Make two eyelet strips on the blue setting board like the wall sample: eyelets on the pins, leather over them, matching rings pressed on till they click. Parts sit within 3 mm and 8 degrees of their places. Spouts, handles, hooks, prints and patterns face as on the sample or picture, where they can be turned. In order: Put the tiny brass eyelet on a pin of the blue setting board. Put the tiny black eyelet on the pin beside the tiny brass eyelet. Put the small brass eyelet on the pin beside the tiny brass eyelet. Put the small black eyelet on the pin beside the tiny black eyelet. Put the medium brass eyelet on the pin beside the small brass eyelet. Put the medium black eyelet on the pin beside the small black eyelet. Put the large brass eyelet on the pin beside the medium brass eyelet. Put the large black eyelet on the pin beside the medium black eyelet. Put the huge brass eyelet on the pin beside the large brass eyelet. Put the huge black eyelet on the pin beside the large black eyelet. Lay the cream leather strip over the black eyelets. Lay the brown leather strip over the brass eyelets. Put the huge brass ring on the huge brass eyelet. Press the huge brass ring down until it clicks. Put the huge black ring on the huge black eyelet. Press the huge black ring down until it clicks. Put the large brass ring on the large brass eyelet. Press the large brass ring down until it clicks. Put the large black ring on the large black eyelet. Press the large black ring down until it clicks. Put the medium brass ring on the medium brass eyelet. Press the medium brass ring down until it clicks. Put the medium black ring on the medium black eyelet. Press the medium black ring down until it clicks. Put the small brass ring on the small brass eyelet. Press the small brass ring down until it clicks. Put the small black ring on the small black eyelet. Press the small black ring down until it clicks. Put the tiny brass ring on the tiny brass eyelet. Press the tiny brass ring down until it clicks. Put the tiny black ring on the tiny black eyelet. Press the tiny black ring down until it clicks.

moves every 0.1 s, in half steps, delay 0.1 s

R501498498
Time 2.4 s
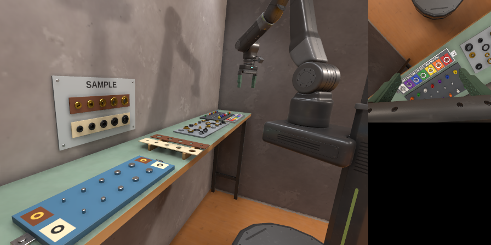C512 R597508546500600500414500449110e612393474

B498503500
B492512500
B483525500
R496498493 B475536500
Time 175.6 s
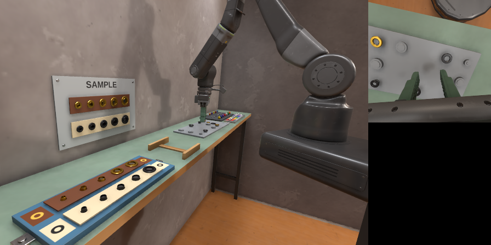C512 R529549483500600500481500402039e554412440

R558500607502494499500
R557502603500496500500
R549506590502496499500
R538514571502496499500
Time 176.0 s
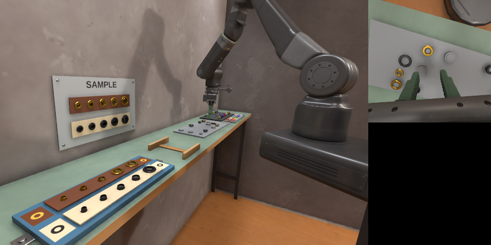C512 R541550506500600499485499401039e561417454

R521522540
R509524516
R502514501
R501504498
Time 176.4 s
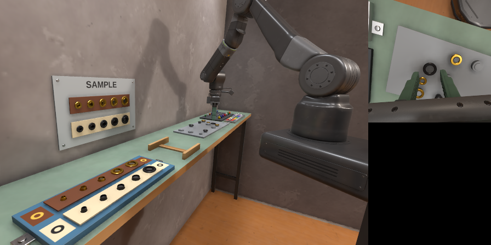C512 R546554517500600500487500401039e563423461

hold
hold
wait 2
R499498496
hold
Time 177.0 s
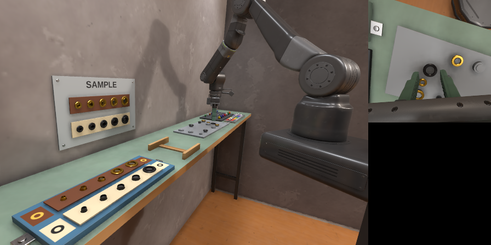C512 R546555517500600500487500401039e563423462

hold
hold
R502504499
R504510499
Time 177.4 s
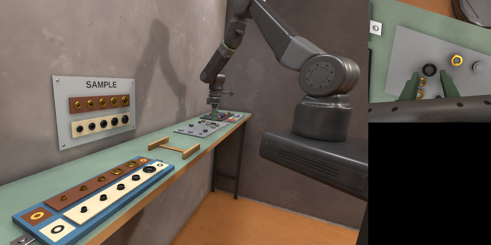C512 R546555516500600500487500401039e563423461

R504516499
R501518498
R501516498
R501512498
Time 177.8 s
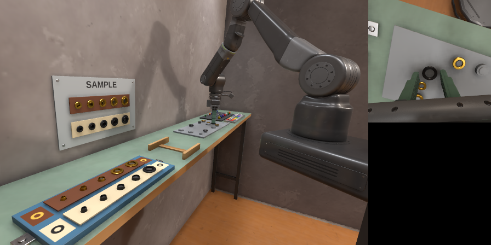C512 R547558516500600500487500401039e562425463

R502508499
R500504500
hold
hold
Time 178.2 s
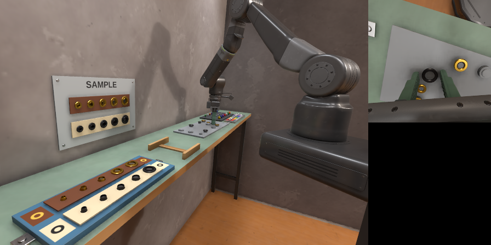C512 R547560517500600500487500401039e561426464

hold
R501498498500500500461
hold
hold
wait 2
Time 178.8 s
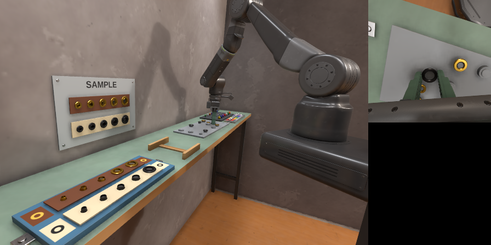C512 R547560516500600500487500401029e561426464

hold
R500492500
R500476500
R496460485
R485448459500502500500
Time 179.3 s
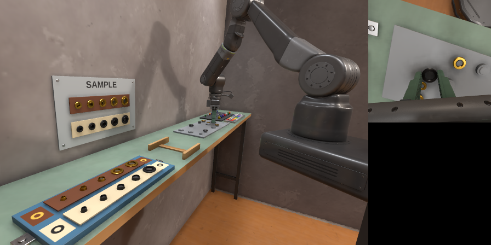C512 R546557516500600500487500401029e562425463

R471454429500504500500
R459474401500504500500
R453492386500504500500
R451498381500506500500
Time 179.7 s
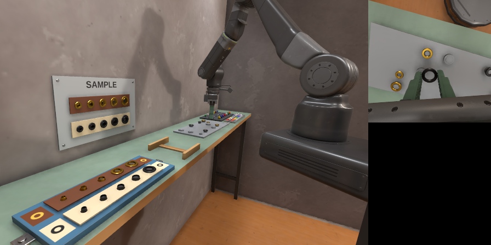C512 R539549500500600501485501401029e561416452

R452498382498508501500
R454498382498508501500
R454500382498508501500
R452498382500508500500
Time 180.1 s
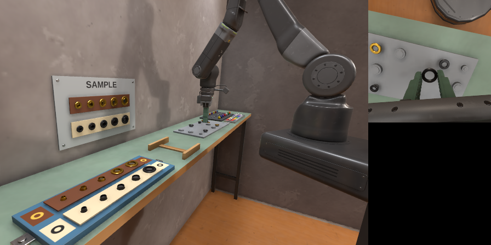C512 R529549474500600501479501402029e554411437

R452498382500508500500
R452498382498508501500
R452500382499508502500
R452500382499508502500
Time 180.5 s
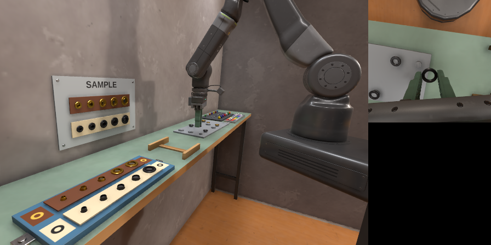C512 R518549449501600501473501404029e548408421

R452500382498506501500
R452498382498506501500
R452498382498508501500
R452500384498508501500
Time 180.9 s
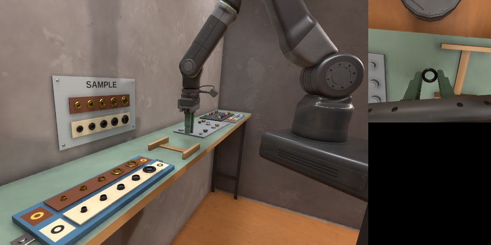C512 R508549424500600501468501405029e543408404

R452500384498508501500
R450500383500508500500
R450498383500508500500
R452498382498508501500
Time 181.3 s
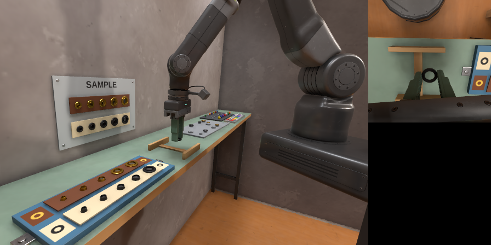C512 R497550399501600501462501407029e540409388

R452500384498508501500
R450500385499508502500
R450500385499506502500
R453500386498506501500
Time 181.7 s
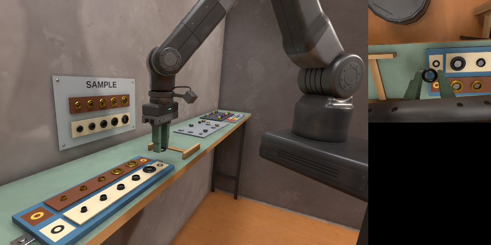C512 R487550374500600501457501410029e538413374

R457504395
R464510412498504501500
R476518440
R488524470
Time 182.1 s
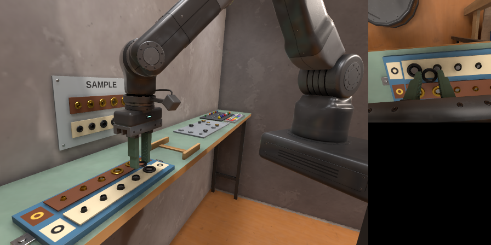C512 R478551353500600500454500411029e536419362

R496520493
R500510500
hold
hold
